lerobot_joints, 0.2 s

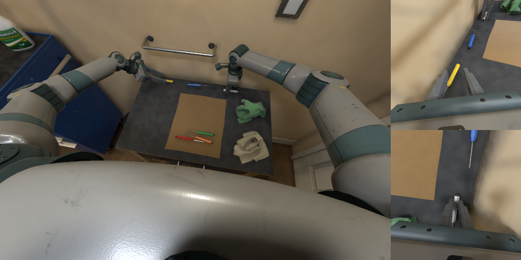R joints 67 16 -87 64 67 -73 -39, 722 -94 774, 10 0 -99, 99 1 10, 15. L joints 48 49 -64 73 106 -43 -62, 720 305 812, 39 -61 -69, -86 -50 -4, 46. Torso joints 769. Base. Camera 116 11 1471, 41 6 -91, 15 -99 0
{"right_j1.pos": 66.9, "right_j2.pos": 15.8, "right_j3.pos": -87.5, "right_j4.pos": 64.1, "right_j5.pos": 66.6, "right_j6.pos": -73.1, "right_j7.pos": -39.5, "right_grip.pos": 11, "left_j1.pos": 47.6, "left_j2.pos": 49.3, "left_j3.pos": -63.6, "left_j4.pos": 73.0, "left_j5.pos": 106.5, "left_j6.pos": -42.8, "left_j7.pos": -62.5, "left_grip.pos": 36, "t1.pos": 769.1, "forward.pos": 0.0, "left.pos": 0.0, "turn_left.pos": 0.0}

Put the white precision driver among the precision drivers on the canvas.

{"right_j1.pos": 66.9, "right_j2.pos": 15.8, "right_j3.pos": -87.5, "right_j4.pos": 64.1, "right_j5.pos": 66.6, "right_j6.pos": -73.1, "right_j7.pos": -39.4, "right_grip.pos": 7, "left_j1.pos": 47.4, "left_j2.pos": 48.1, "left_j3.pos": -63.5, "left_j4.pos": 71.8, "left_j5.pos": 106.1, "left_j6.pos": -42.3, "left_j7.pos": -63.2, "left_grip.pos": 36, "t1.pos": 769.2, "forward.pos": 0.1, "left.pos": 0.0, "turn_left.pos": 0.0}
